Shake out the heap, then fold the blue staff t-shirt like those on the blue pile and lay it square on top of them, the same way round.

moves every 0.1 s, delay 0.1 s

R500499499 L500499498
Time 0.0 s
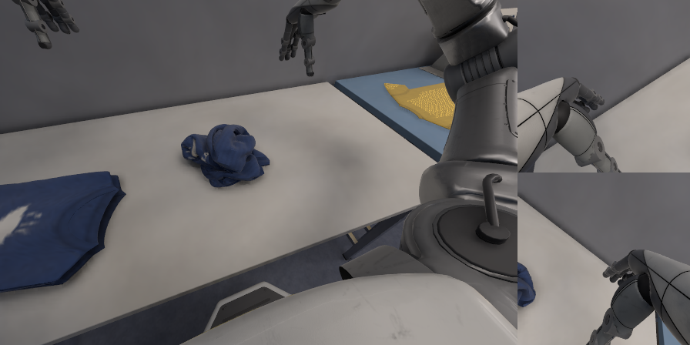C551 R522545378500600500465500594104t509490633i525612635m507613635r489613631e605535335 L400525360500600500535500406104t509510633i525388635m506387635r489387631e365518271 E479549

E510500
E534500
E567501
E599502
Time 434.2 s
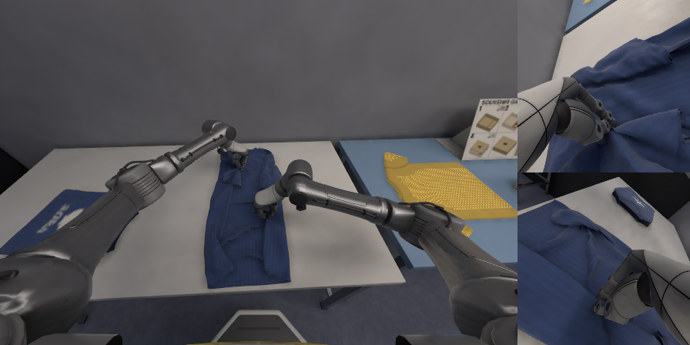C548 R504655337505600500400505498000t517542635i520556636m506553635r489551632e604608300 L475656405487599495408486464000t520444631i529441637m505459629r489448631e419594323 E500546

R493501499t503525490 Lt503474484
R494504499t503525490 Lt503474484
R494506499t503525490 Lt503474484
R494506499t503525490 Lt503474484
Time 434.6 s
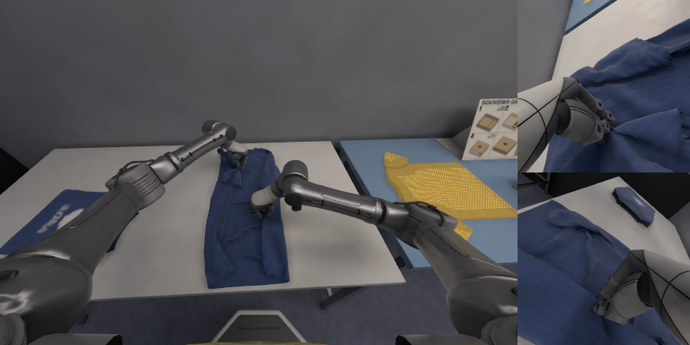C548 R501656337505600500400505498000t517542635i520556636m506553635r489551632e602608301 L475656405487599495408486464000t520444631i529441637m505459629r489448631e419594323 E500546

R496504499t503525490 Lt503474484
Rt503525490 Lt503474484
Rt503525490 Lt503474484
Rt503525490 Lt503474484
Rt503525490 Lt503474484
Rt503524490 Lt503474484i490525489
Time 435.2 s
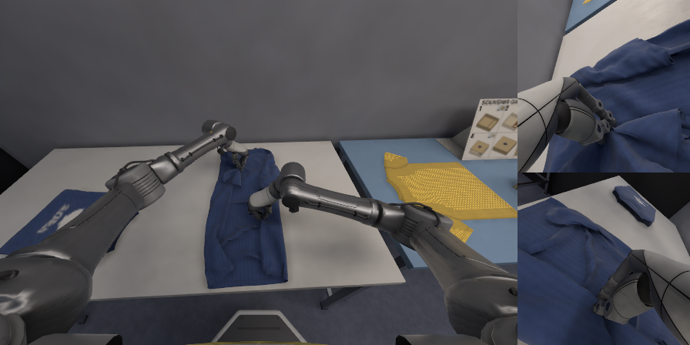C548 R500658337505600500400505498000t517542635i520556636m506553635r489551632e600610301 L475656405487599495408486464000t520444631i529441637m505459629r489448631e419594323 E500546

Rt501515494i503490496m500502499r499507501 Lt500487492i492518492m500492503r500495501
Rt499496498i504506500m500513500r499518501 Lt497512501i495499498m500476506r500483502
Rt497482500i504520500m500519501r500526500 Lt495527504i496484499m499467506r500475500
Rt497479500i501523499m500522500 Lt494536504i497481498m501471503r500481500
Rm500515500r501512499 Lt495532502i498481498m501483500r500492498
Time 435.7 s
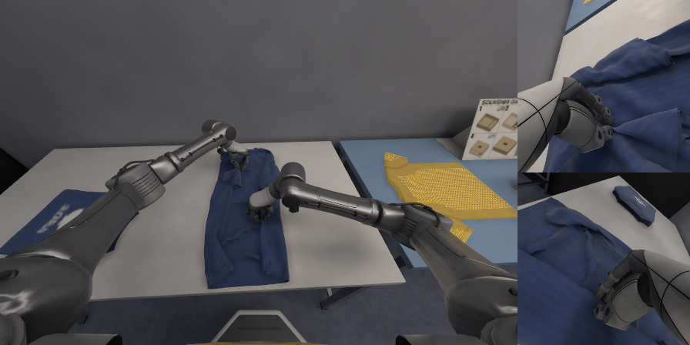C548 R500658337505600500400505498018t516533634i524567636m506568635r488572632e600610301 L475656405487599495408486464010t517459633i526433636m505433635r489429632e419593323 E500546

Rt499493500 Lt498513500i499492499m501492500r500495499
Rt500499500i500501500 Lt500502500m501497500
Lr500496500
Lt500498500i500501500
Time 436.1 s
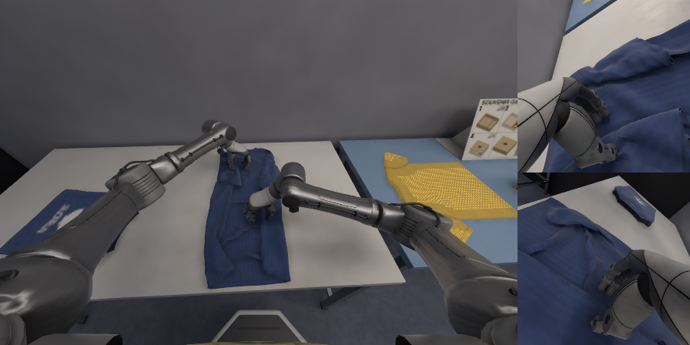C548 R500658337505600500400505498041t514522634i525579635m506579635r489579631e600610301 L475656405487599495408486464042t514479634i525420635m506421635r489422631e419594323 E500546

hold
Lt500499500
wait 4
R500491499 L500491498
R500483500 L500483498
R500479500 L499479498
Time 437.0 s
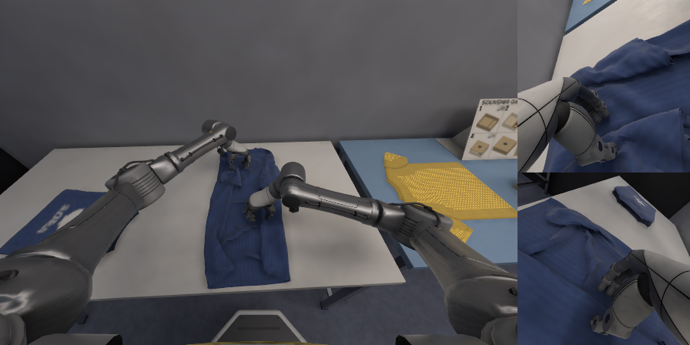C548 R500657337505600500400505498040t514523634i525579635m506579635r489579631e600609301 L475655405487599495408486464040t514477634i525421635m507421635r489421631e418593323 E500546

R502481501 L498480496500501500500
R506484509500501500500 L493484485500503499500e481496496
R510486519500503499500 L489489472500505499500
R512487524500504499500 L485492464501506499500
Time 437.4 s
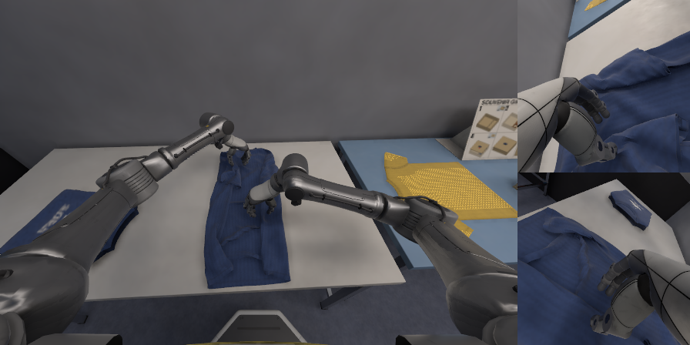C548 R500650338505600500400505498040t514523634i525579635m506579635r489579631e601605304 L475648404487599495407486465040t514477634i525421635m507421635r489421631e413591323 E500546

R512487524500503498500 L485491463500506498500
R513488524500503498500 L485491464500506498500
R513488524500504499500 L486491464499506498500
R513488524500504499500 L486492464499506498500
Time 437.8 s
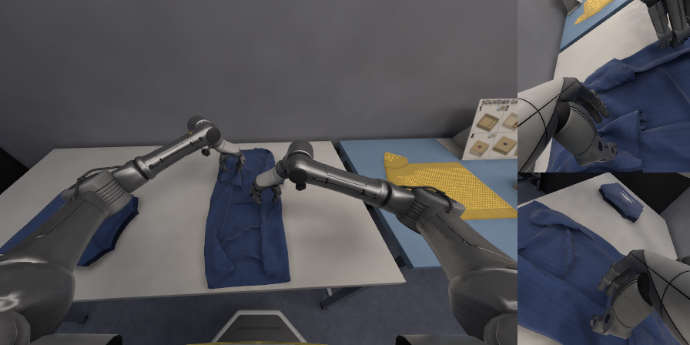C548 R507644350507600500400507503040t514523634i525579635m506579635r489579631e603599307 L468644389489599499404489474040t514477634i525421635m507421635r489421631e397594315 E500546

R512488522500503499500 L487492466499506498500
R507492514500502499500 L491495478
R503497505
hold
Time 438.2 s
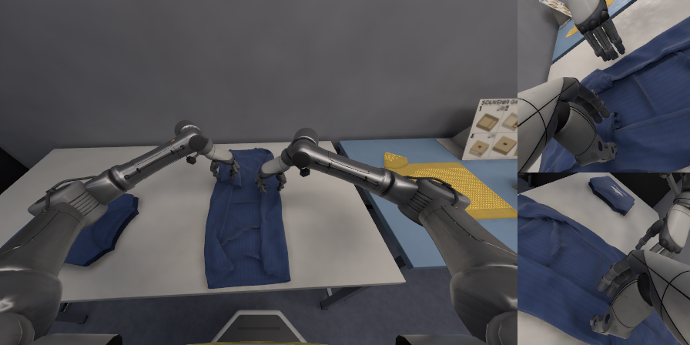C548 R511640358508600499401508508040t514523634i525579635m506579635r489579631e603595309 L463641377491600499402491481040t514477634i525421635m507421635r489421631e386594308 E500546

L501499499500500500500
hold
hold
B501500500
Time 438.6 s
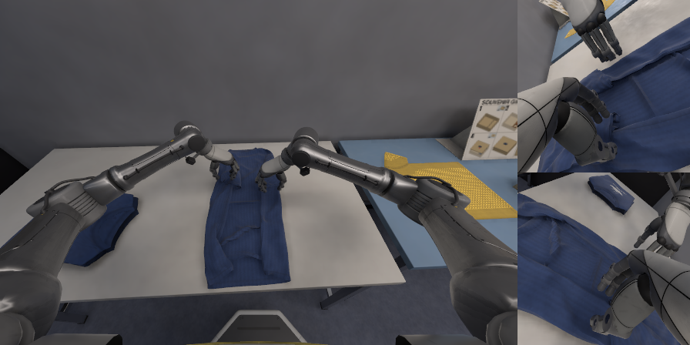C548 R511640359509600499401509508040t514523634i525579635m506579635r489579631e603595309 L463641376491600499402491481040t514477634i525421635m507421635r489421631e386595307 E500546

B507500500
B518501500
B529502500
R500502503500500500500 B533502500
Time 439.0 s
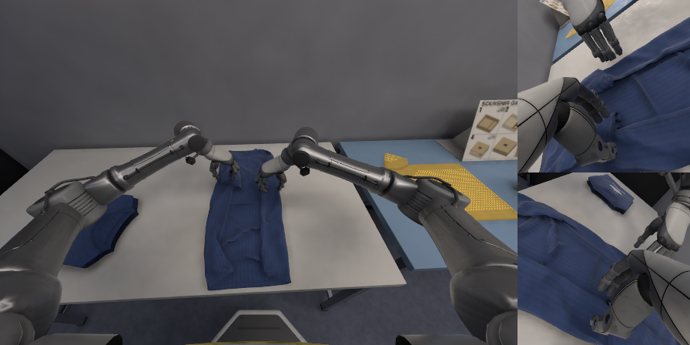C547 R511639359509600499401509508040t514523634i525579635m506579635r489579631e603595312 L463641376491600499402491481040t514477634i525421635m507421635r489421631e386595310 E500546

B528502500
R500498497 B517501500
hold
hold
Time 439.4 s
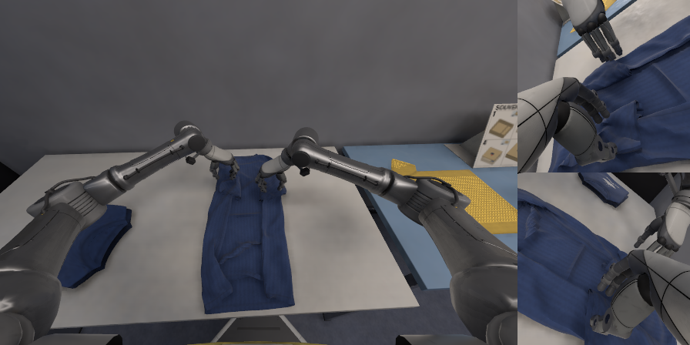C548 R511640358509600498401509508040t514523634i525579635m506579635r489579631e603595307 L463642374491600498402491481040t514477634i525421635m507421635r489421631e386594305 E500546

hold
L500501502
R500502503
hold
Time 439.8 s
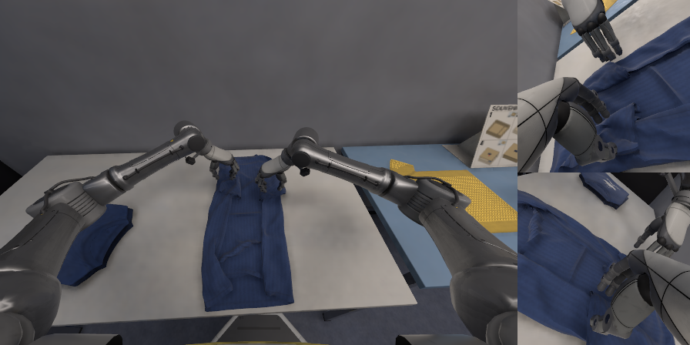C547 R511639359509600499401509508040t514523634i525579635m506579635r489579631e603595310 L463641376491600499402491481040t514477634i525421635m507421635r489421631e386595308 E500546

hold
hold
hold
hold
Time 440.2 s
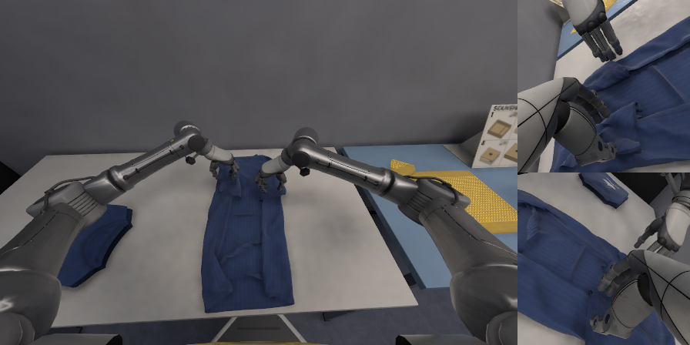C548 R511640359509600499401509508040t514523634i525579635m506579635r489579631e603595309 L463641376491600499402491481040t514477634i525421635m507421635r489421631e386594308 E500546

R498501514500501499500 L501502483500501500500
R496502529500503499500 L502503467500502499500
R495503535500504499500 L501504459
R495503535500503499500 L502504459500502499500
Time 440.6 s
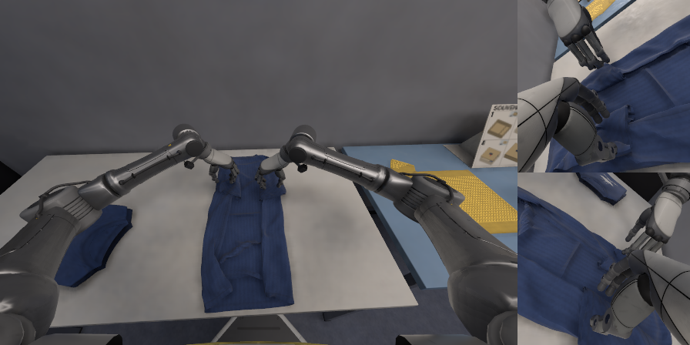C548 R511640363509600499401509509040t514523634i525579635m506579635r489579631e599594312 L463642371491600499402491482040t514477634i525421635m507421635r489421631e382596304 E500546

R495503535500503498500 L503505459500502499500
R496503536501504498500 L503505460499502499500
R496503535501504499500 L502505460499502499500
R496503535501503499500 L502505460499502499500
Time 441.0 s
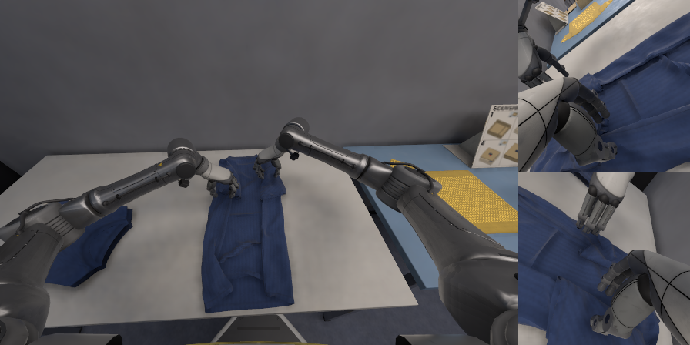C548 R509642380512599497402512515040t514523634i525579635m506579635r489579631e590591318 L464644353493600500401493485040t514477634i525421635m507421635r489421631e376600295 E500546

R496503535501503498500 L503505459499502499500
R496504533501503498500 L503506462500502499500
R497507523 L502509473
R498511511502501500500 L501513486
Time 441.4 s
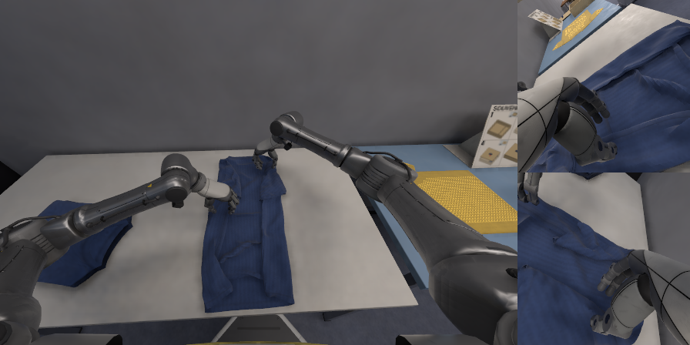C548 R507644395514599496403514519040t514523634i525579635m506579635r489579631e577588324 L465646336494600500401495487040t514477634i525421635m507421635r489421631e371603286 E500546

R499513505 L502514492
R500512504 L502513494
R500507502 L501508496
hold
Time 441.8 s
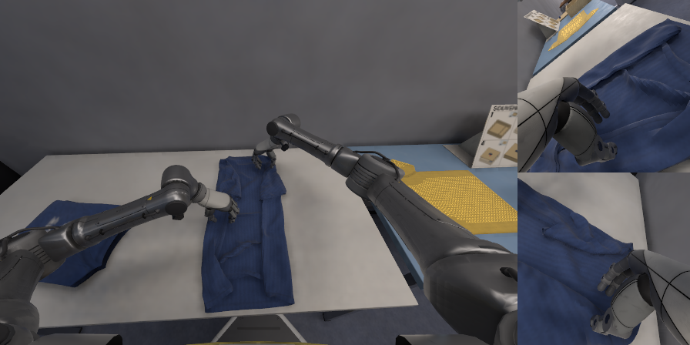C548 R506649399514599497403514520040t514523634i525579635m506579635r489579631e571589325 L465652332495600500401495488040t514477634i525421635m507421635r489421631e370606282 E500546

hold
R501499498
R501500498 L501500499
R501505498 L501504499
